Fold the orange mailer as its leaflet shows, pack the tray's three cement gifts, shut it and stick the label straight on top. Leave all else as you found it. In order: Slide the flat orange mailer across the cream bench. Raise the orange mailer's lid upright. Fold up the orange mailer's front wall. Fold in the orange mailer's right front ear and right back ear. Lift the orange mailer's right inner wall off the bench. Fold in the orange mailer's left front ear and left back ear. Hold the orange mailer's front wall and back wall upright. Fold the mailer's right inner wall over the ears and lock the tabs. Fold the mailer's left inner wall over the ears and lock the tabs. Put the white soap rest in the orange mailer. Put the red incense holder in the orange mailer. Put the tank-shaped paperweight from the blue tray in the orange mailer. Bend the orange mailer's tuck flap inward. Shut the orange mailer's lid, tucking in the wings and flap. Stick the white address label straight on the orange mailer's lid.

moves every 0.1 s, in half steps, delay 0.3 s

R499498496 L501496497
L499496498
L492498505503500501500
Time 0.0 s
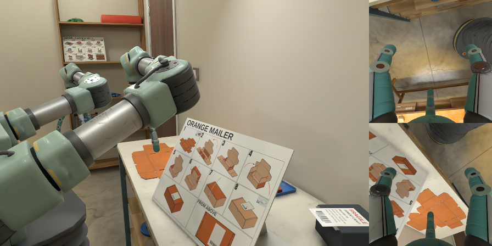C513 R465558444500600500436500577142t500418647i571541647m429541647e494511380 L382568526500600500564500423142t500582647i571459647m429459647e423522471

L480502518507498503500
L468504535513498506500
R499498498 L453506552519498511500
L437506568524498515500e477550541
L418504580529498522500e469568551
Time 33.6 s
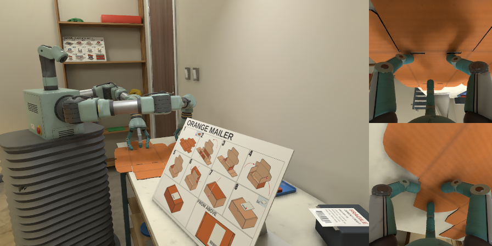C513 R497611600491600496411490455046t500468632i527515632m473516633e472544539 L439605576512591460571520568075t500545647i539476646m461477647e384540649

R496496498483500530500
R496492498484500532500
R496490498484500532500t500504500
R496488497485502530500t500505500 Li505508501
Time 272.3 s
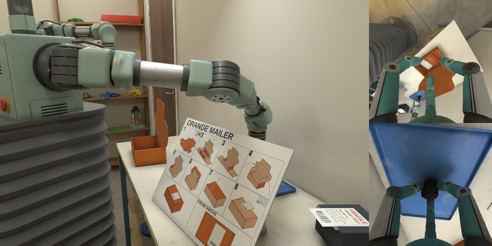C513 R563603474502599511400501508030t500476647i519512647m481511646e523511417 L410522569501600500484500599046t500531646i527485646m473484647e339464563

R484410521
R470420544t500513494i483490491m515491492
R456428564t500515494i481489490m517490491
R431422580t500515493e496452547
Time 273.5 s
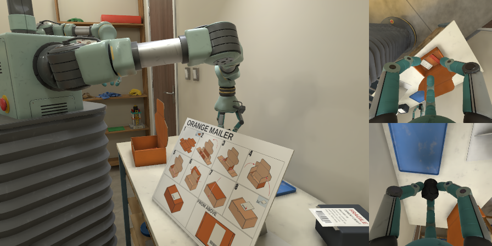C513 R537565496502599511400502508029t500477646i519512647m481511646e522487422 L410522569501600500484500599046t500531646i527485646m473484647e339464564

R340470510
R342482517e483480568
R343496524e477488588
R344512534e469500610
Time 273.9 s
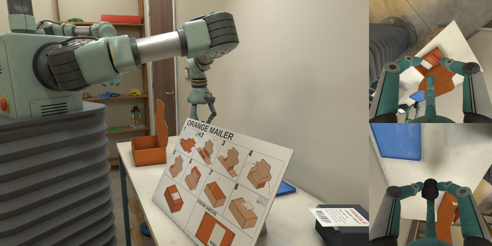C513 R511558498503599511400502508029t500477646i519512647m481511646e521482424 L410522569501600500484500599046t500531646i527485646m473484647e339464564

R347524542e462512623
R354532552e452524633
R363538561e443530633
R385542578e436538629
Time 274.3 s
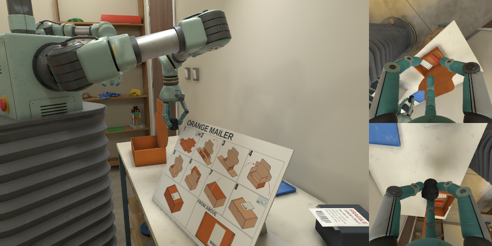C513 R485557502503599511400502508029t500477646i519512647m481511646e517479437 L410522569501600500484500599046t500531646i527485646m473484647e339464564

R408544595e431542620
R435546616e426546610
R455548633501500501500e421550602
R469550644i480488489
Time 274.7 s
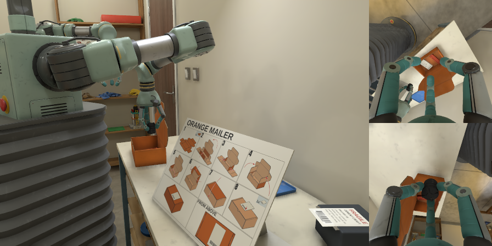C513 R462563513503599510400502508029t500477646i519512647m481511646e508483460 L410522570501600500484500599046t500531646i527485646m473484647e339464563

R476550646
R480542627
R484534603
R491520565
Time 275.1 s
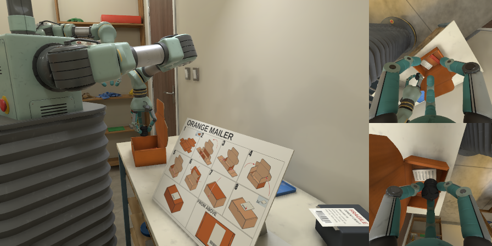C513 R452572534502599510400501508029t500477646i519512647m481511646e495490478 L410522570501600500484500599046t500531646i527485646m473484647e339464563

hold
hold
hold
hold
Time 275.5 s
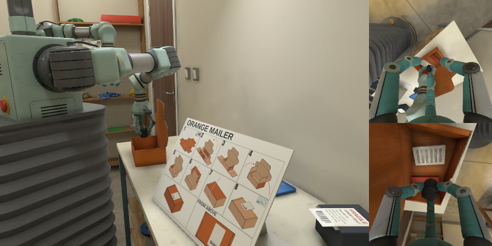C513 R449578554502599510400501508029t500477646i519512647m481511646e482498489 L410522570501600500484501599046t500531646i527485646m473484647e339464563

hold
hold
R500498497
R501498496
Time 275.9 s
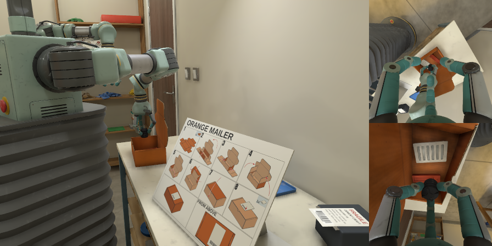C513 R449579555502599511400501508029t500477646i519512647m481511646e481499489 L410522569501600500484500599046t500531646i527485646m473484647e339464563

R504498496
hold
hold
hold
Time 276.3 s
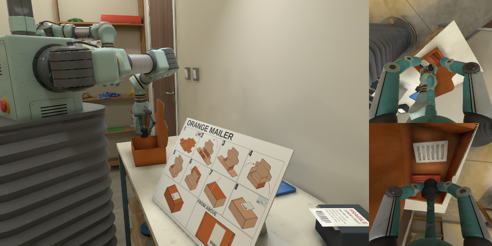C513 R449579555502599511400501508029t500477646i519512647m481511646e481499489 L410522570501600500484501599046t500531646i527485646m473484647e339464563

Rt499515494m517491492
hold
R499502496 Le506494506
R501512496
R504526496
R508544494
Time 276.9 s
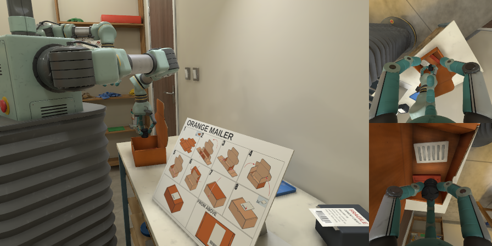C513 R450579555502599511400501508029t500477646i519512647m481512646e481499489 L410522570501600500484500599046t500531646i527485646m473484647e339464563

R508552494501500501500
R507554496
R504554496
R500556494
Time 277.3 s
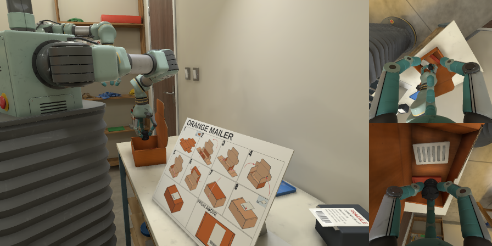C513 R450583555502599511400501508029t500477646i519512647m481512646e481501489 L410522570501600500484500599046t500531646i527485646m473484647e339463564

R499552496
R499550496
R500542497
R501532496
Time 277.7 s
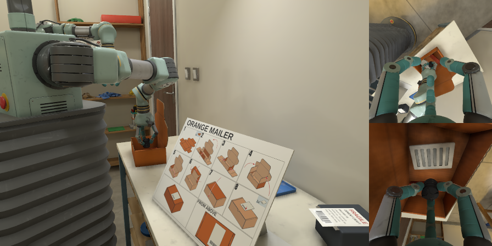C513 R451593555501599511400500508029t500477646i519512647m481512646e480508489 L410522570501600500484500599046t500531646i527485646m473484647e339463564

R500522497
R500514497
R500508497
hold
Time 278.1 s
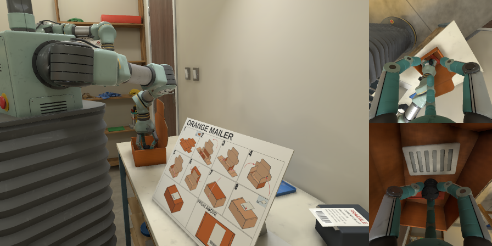C513 R451601555501599511400500508029t500477646i519512647m481512646e479514489 L410522570501600500484500599046t500531646i527485646m473484647e339463564

hold
hold
Rt499512495i484491492m514493494
Rt500505498i493496497m506497498
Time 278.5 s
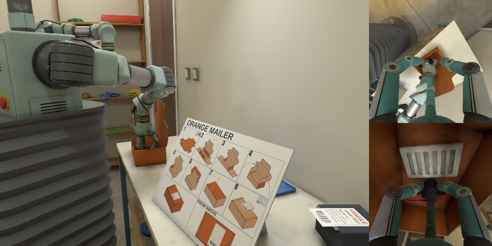C513 R451603555501599511400500508029t500477646i519512647m481512646e478516489 L410522570501600500484500599046t500531646i527485646m473484647e339463564

Rt500499500i501500500m499500500
Rt500498500i502501500m499501500
Rt500497500i503501500m498501500
Ri502501500m498501500
Rt500498500
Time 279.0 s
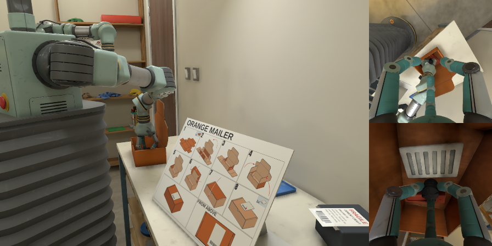C513 R451603555501599511400500508031t500476646i520513647m480512647e478516489 L410522570501600500484500599046t500531646i527485646m473484647e339463564

Rt500499500i502501500m498501500
hold
R499492496i502500500m498500500
R499484496
R500472497
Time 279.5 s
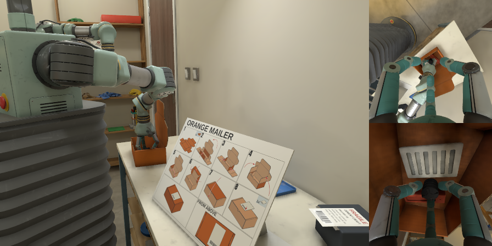C513 R451603555501599511400500508038t500472646i523514647m477514647e478516489 L410522570501600500484500599046t500531646i527485646m473484647e339463564

R501464496
R501450496
R501438496
R499426496
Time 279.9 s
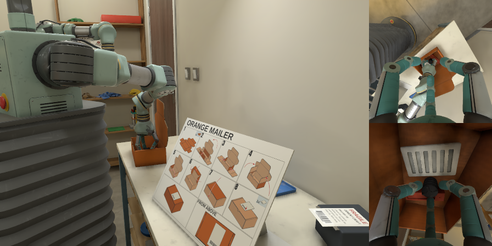C513 R451601555501599511400500508040t500472646i524514647m476514647e479514489 L410522570501600500484500599046t500531646i527485646m473484647e339463564

R496418496
R484410493
R475402489500498500500
R473396479499492499500
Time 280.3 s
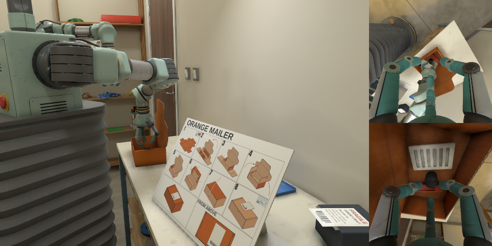C513 R451591555501599511400500508040t500472646i524514647m476514647e481508489 L410522570501600500484500599046t500531646i527485646m473484647e339463564

R477390466496482499500
R489388449493466499500
R499386434493454499500
R506386426492444500500
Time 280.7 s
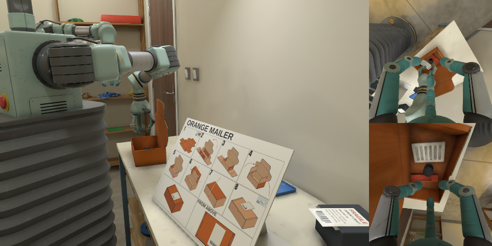C513 R447575553501599511400501506040t500472646i524514647m476514647e482497489 L410522570501600500484501599046t500531646i527485646m473484647e339463564

R507386422490440499500
R509386421489440497500
R507388422489440497500
R506400432490448499500
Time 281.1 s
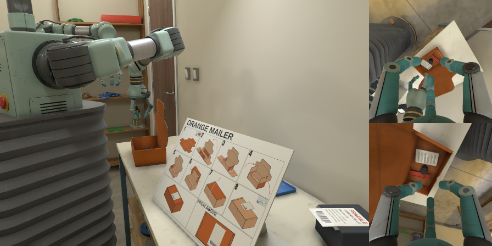C513 R447556543500600507402501479040t500472646i524514647m476514647e487482483 L410522570501600500484501599046t500531646i527485646m473484647e339463564

R504420442493458499500
R504448462496472499500
R501474479497486500500
hold
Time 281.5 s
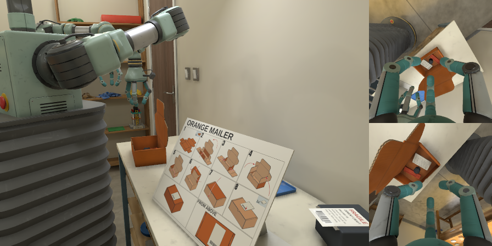C513 R448538531500600502414501449040t500472646i524514647m476514647e490468475 L410522570501600500484500599046t500531646i527485646m473484647e339463564

hold
hold
hold
B500502499
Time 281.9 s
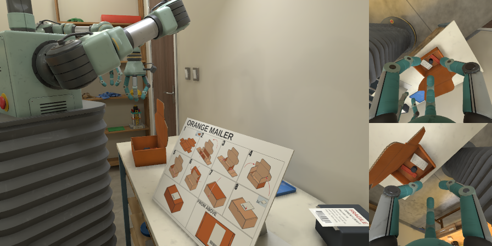C513 R448534527500600500419500441040t500472646i524514647m476514647e491463472 L410522570501600500484500599046t500531646i527485646m473484647e339463564

B500507494
B500515487
B500523479
B501531472
